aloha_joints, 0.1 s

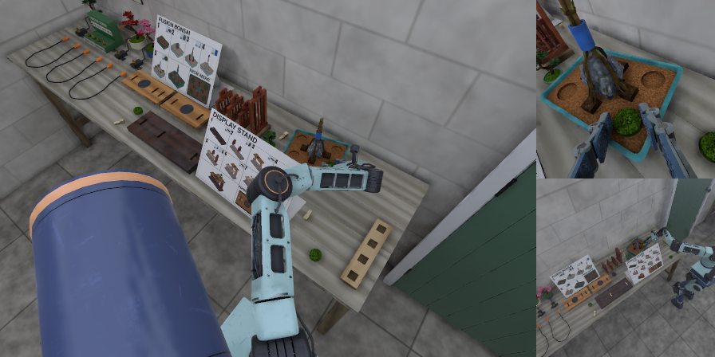R joints -46 81 -66 88 -51 -76 -109, 700 233 79, 43 61 -67, 81 -58 0, 45. Torso joints 380. Base. Camera -15 -9 1026, 45 35 -82, 60 -80 -1
[-0.800, 1.415, -1.153, 1.531, -0.883, -1.332, -1.907, 0.32, 0.380, 0.000, 0.000, 0.000]

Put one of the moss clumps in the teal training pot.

[-0.800, 1.415, -1.153, 1.531, -0.883, -1.332, -1.907, 0.40, 0.380, 0.000, 0.000, 0.000]
